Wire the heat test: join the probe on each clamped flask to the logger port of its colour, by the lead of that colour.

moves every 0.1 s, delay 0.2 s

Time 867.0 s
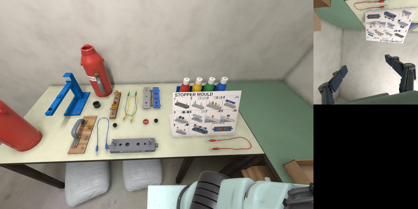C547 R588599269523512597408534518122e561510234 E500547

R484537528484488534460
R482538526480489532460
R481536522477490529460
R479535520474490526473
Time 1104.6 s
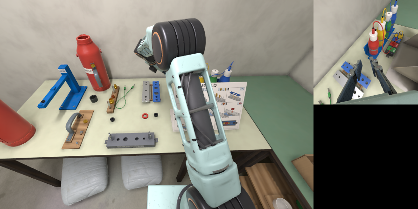C547 R512618427546575547575496434030e506529318 E500547

hold
hold
hold
hold
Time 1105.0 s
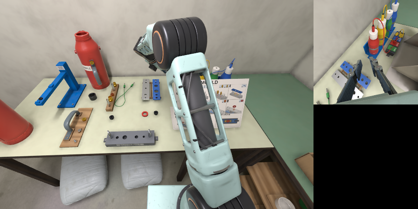C547 R512616427546575547575496434030e506530318 E500547

R497502501498496498500
R492504501496490495500
R485506502493483490500
R479508503490476486500
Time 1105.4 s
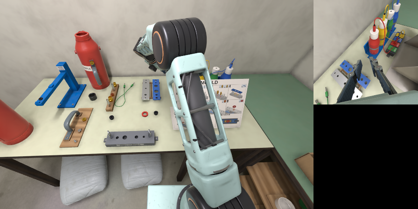C547 R512617428546575548576495435030e506530318 E500547

R475510505488470483500
R473512505487467481500
R472512505488467480500
R471512505488466479500
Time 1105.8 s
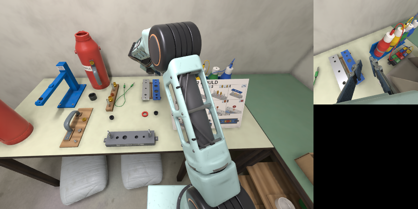C547 R502621429542573553591467474030e504532319 E500547

R472512504488466478500
R472511505489466478500
R471511505490467477500
R472512505491467477500
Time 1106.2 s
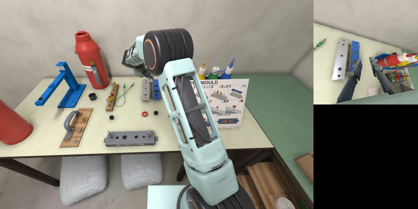C547 R489626432537571560574439527030e501535321 E500547

R471512505491467476500
R472511505491467475500
R471511505492468475500
R472511505493468475500e495511506
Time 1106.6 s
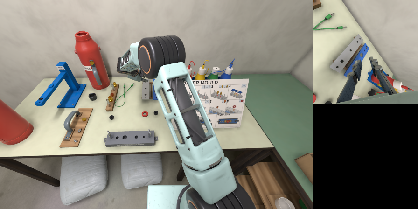C547 R477631434530568567525427563030e498539323 E500547

R471512505494467474500e495512506
R472511505495468475500
R471511505495469474500
R472511505496469473500
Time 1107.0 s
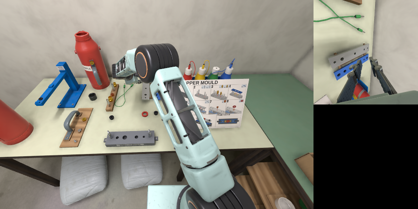C547 R464636436522565572464436568030e495545325 E500547

R472512505497469473500
R472511505498470473500
R473512505499471474500
R476515506499473476500
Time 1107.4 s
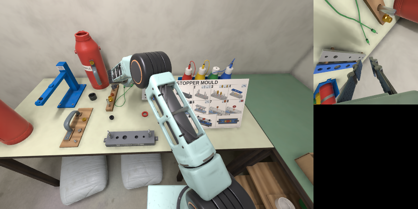C547 R452641438513563577417465543030e491550327 E500547

R481519508500480482500
R487523510500486488500
R493525511500492493500
R499524511
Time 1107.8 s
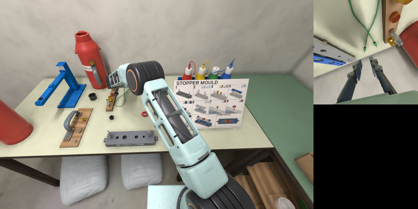C547 R442648441506561579401496511030e487558329 E500547

R500519508
R501512506
R501505503
hold
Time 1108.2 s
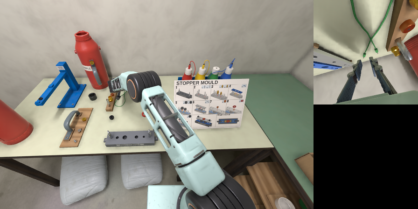C547 R441657445505561579400500506030e485569332 E500547

hold
R501503505
R502506510
R504511517
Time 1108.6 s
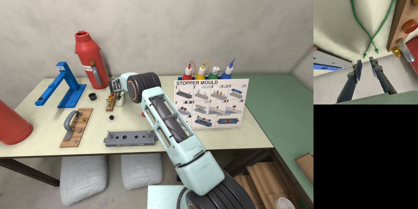C547 R441658446505560580400500506030e485570332 E500547

R504513522
R503515522
R502514520501500500500
R501512514
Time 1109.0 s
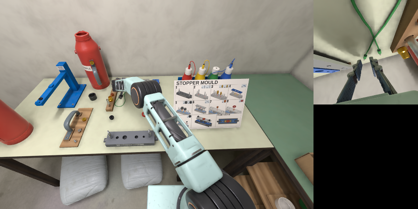C547 R443663454505561579400500507030e486580335 E500547

R501511508
R500507504
R499505501
hold
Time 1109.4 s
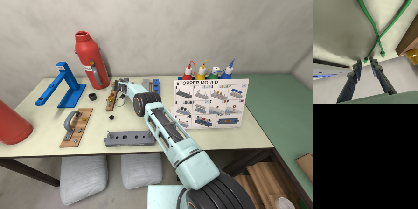C547 R444668459505560579400500507030e486594336 E500547

hold
R499503500500499500470
hold
hold
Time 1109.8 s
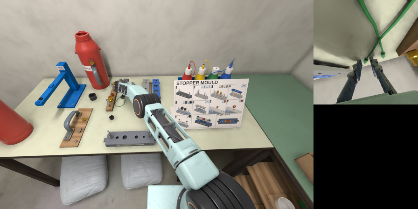C547 R443669460505560580400500507030e486596336 E500547

hold
R500502499
hold
R500501499
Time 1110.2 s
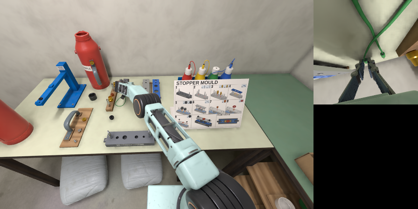C547 R443669460505560580400500506013e486596336 E500547

R500500498
R500499497499501501500
R500498496500502502500
R501492497501503505500
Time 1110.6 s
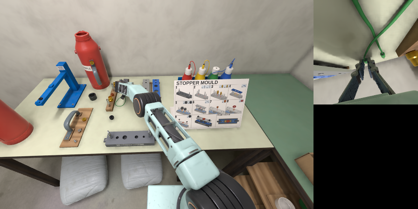C547 R443669459505560580400500506013e486594336 E500547

R501483499501504508500
R502470500500505511500
R502457501500506513500e513460502
R502446500501506513500
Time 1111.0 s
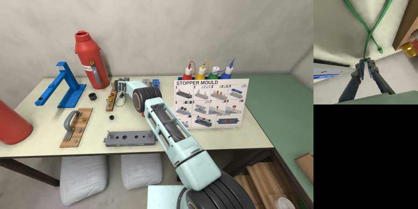C547 R444665458504559580401493510013e486588336 E500547

R502440499501506514500
R501437498500508516500
R502437500500509519500
R502438502501510522500
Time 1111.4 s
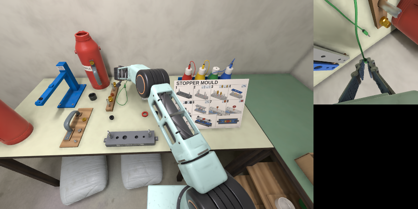C547 R444640458498558581407469520013e492568335 E500547

R503437504501512524500
R502437504501512525500
R503438506501512526500e517479494
R503440506501512527500
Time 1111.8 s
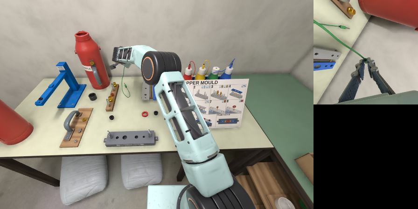C547 R445612459492556583427440533013e498552331 E500547

R503442506500512526500
R502441504500511526500
R502442503500511525500
R502442502500511524500
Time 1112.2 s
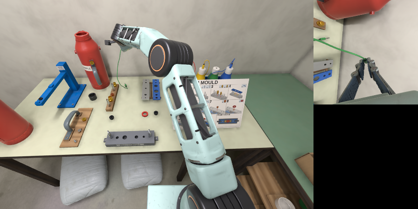C547 R446589461487551585459419542013e504544329 E500547

R501443499499510523500
R502444496498510522500
R505447494497510522500
R510452490495509520500
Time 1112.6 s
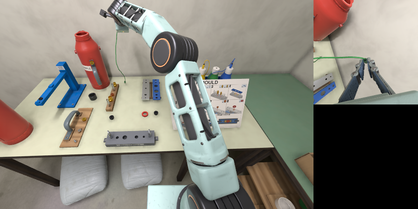C547 R447560461482546587503412547013e506539326 E500547

R517455486493507518500
R520462482491507516500
R521474478490507514500
R521486475489507513500
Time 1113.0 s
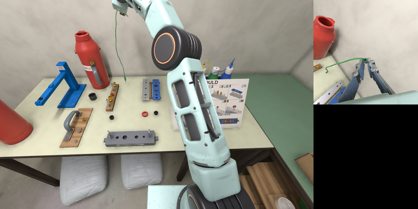C547 R453539455480548585534422552013e507536324 E500547

R524496472487507512500
R528502469486507510500
R532505467484506508500e527482486
R538505463482506506500e526486488
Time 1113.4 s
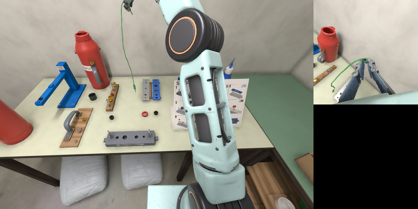C547 R463534444478558578554440559013e515528318 E500547

R543505462481505504500
R542505462481506504500
R539505465482509504500
R534505472485513505500
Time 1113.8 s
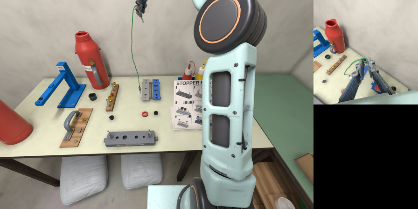C547 R480536428479574564564462566013e527520311 E500547

R527505480488517506500
R522504486490520508500
R518503490491522509500
R518502491492523508500
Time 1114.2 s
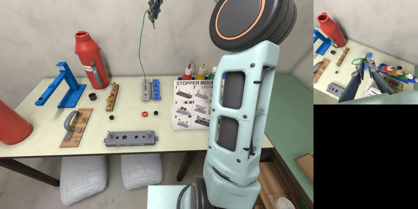C547 R493538417483584551580481557013e531517306 E500547

R516501492493522507500
R513500494495520507500
R508500499498519507500
R503500504500519507500
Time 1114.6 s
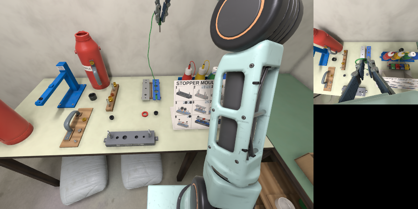C547 R500539413489588546596498527013e531516305 E500547

R498500508501519507500
R496500511502519507500
R495500511503519507500
R496500509503516506500
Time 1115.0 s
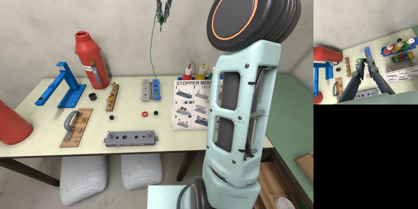C547 R501539415493587549600508499013e530516305 E500547

R498500506503511504500
R499500503502506503500
hold
hold
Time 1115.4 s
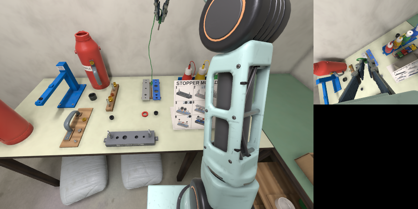C547 R500539418497585553597516479013e527516305 E500547

R500500500
hold
hold
hold
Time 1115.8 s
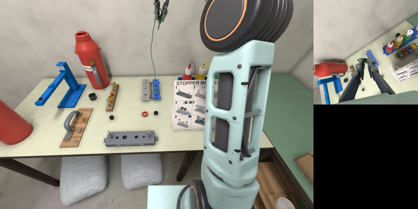C547 R500539418497584554596517478013e527516305 E500547

hold
hold
hold
hold
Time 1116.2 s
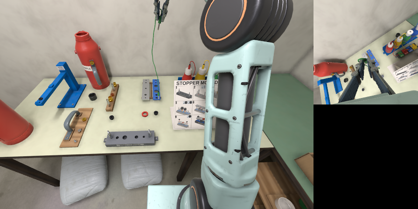C547 R500539418497584554596517478013e527516305 E500547

hold
hold
hold
hold
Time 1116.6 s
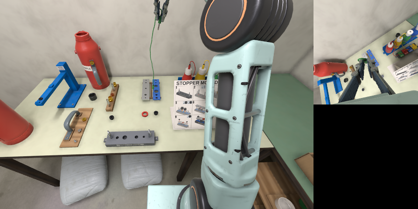C547 R500539418497584554596517478013e527516305 E500547

hold
hold
hold
hold
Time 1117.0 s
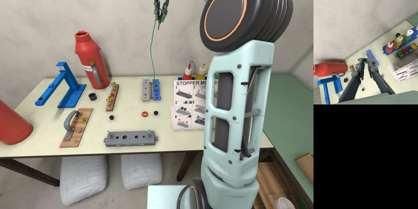C547 R500539418497584554596517478013e527516305 E500547

hold
hold
hold
hold
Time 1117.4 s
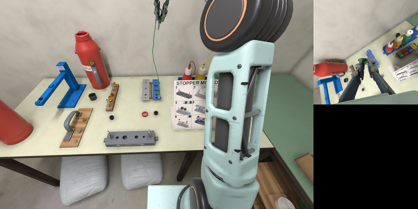C547 R500539418497584554596517478013e527516305 E500547

hold
hold
hold
hold
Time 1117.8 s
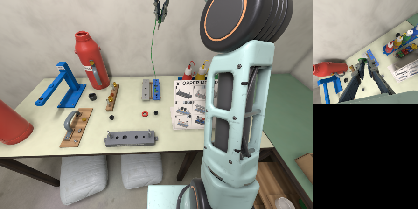C547 R500539418497584554596517478013e527516305 E500547

hold
hold
hold
hold
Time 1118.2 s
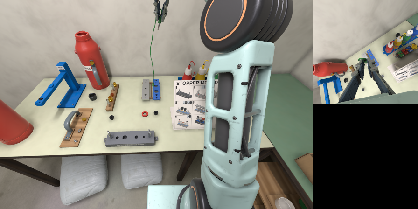C547 R500539418497584554596517478013e527516305 E500547

hold
hold
hold
hold
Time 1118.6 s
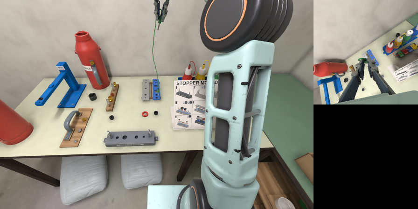C547 R500539418497584554596517478013e527516305 E500547

hold
hold
hold
hold
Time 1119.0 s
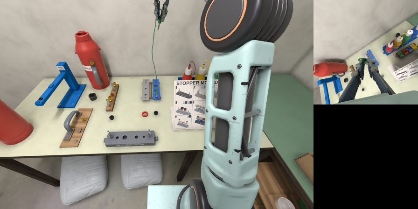C547 R500539418497584554596517478013e527516305 E500547

hold
hold
hold
hold
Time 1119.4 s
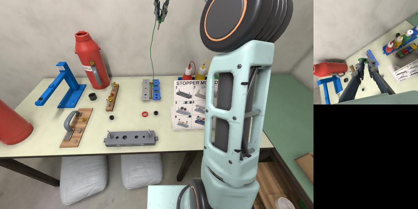C547 R500539418497584554596517478013e527516305 E500547

hold
hold
hold
hold
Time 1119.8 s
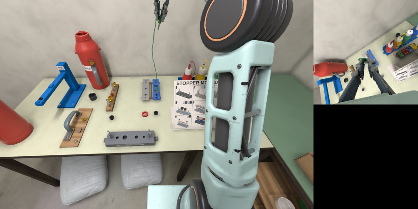C547 R500539418497584554596517478013e527516305 E500547

hold
hold
hold
hold
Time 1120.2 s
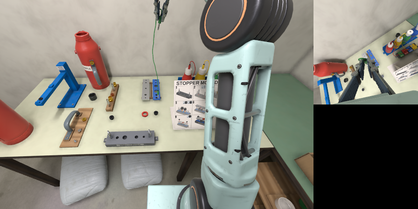C547 R500539418497584554596517478013e527516305 E500547

hold
hold
hold
hold
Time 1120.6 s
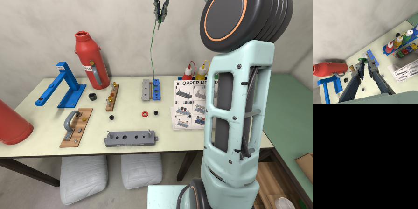C547 R500539418497584554596517478013e527516305 E500547

hold
hold
hold
hold
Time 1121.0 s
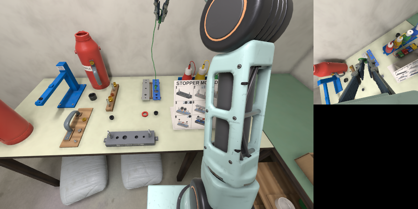C547 R500539418497584554596517478013e527516305 E500547

hold
hold
hold
hold
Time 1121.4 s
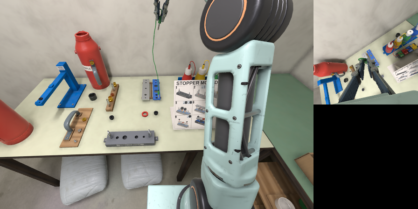C547 R500539418497584554596517478013e527516305 E500547

hold
hold
hold
hold
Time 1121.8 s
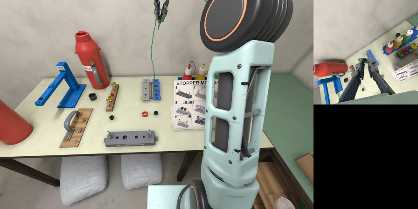C547 R500539418497584554596517478013e527516305 E500547

hold
hold
hold
hold
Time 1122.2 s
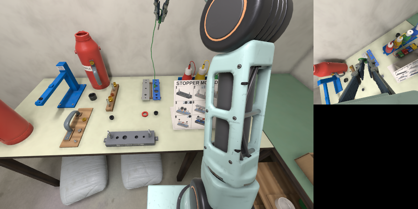C547 R500539418497584554596517478013e527516305 E500547

hold
hold
hold
hold
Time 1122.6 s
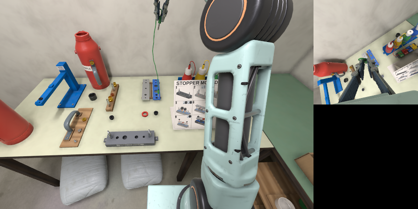C547 R500539418497584554596517478013e527516305 E500547

hold
hold
hold
hold
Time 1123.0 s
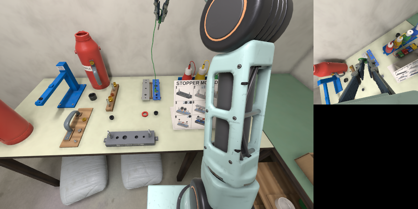C547 R500539418497584554596517478013e527516305 E500547

hold
hold
hold
hold
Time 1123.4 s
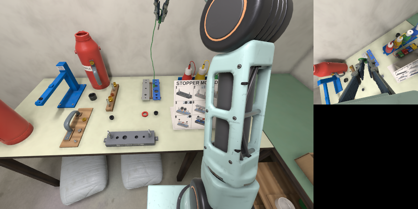C547 R500539418497584554596517478013e527516305 E500547

hold
hold
hold
hold
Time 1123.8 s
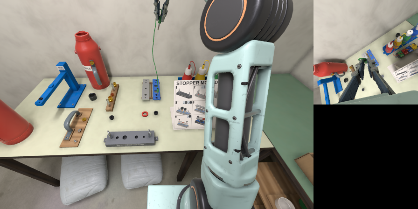C547 R500539418497584554596517478013e527516305 E500547

hold
hold
hold
hold
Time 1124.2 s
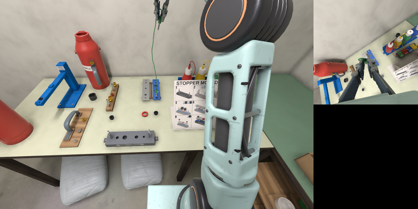C547 R500539418497584554596517478013e527516305 E500547

hold
hold
hold
hold
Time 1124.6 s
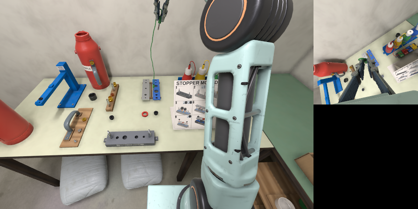C547 R500539418497584554596517478013e527516305 E500547

hold
hold
hold
hold
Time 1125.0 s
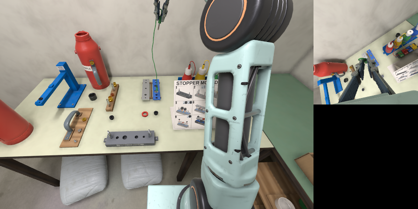C547 R500539418497584554596517478013e527516305 E500547

hold
hold
hold
hold
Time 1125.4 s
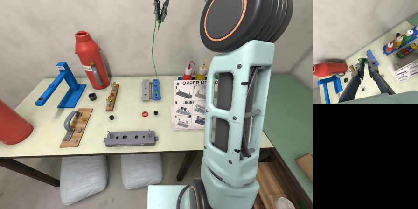C547 R500539418497584554596517478013e527516305 E500547

hold
hold
hold
hold
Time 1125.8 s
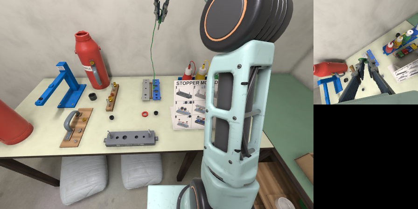C547 R500539418497584554596517478013e527516305 E500547

hold
hold
hold
hold
